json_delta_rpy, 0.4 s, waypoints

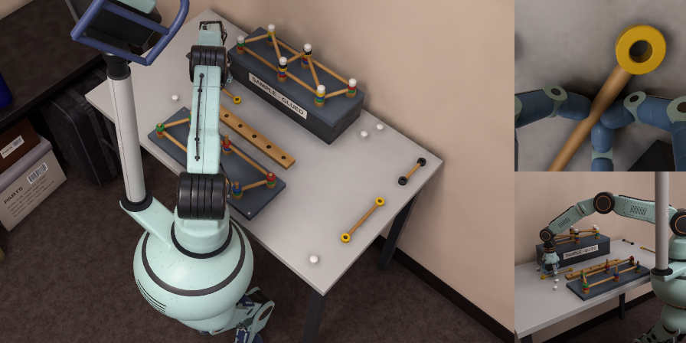R 467 464 -1, 0 1 -100, 100 -5 0, 6, tips 0 -17 131, 6 6 129, -6 6 129. Base. Camera -475 -614 1576, 40 38 -83, 68 -74 -1

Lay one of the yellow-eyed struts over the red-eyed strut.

{"arm": {"position": {"x": -5.3, "y": -3.0, "z": 23.7}, "rotation": {"roll": 0.0, "pitch": 0.2, "yaw": -0.5}, "grip": 0.03, "thumb": {"thumb_x": 0.0, "thumb_y": 19.3, "thumb_z": -13.2}, "index": {"index_x": -18.3, "index_y": -12.7, "index_z": -19.8}, "middle": {"middle_x": 18.1, "middle_y": -12.5, "middle_z": -18.6}}}
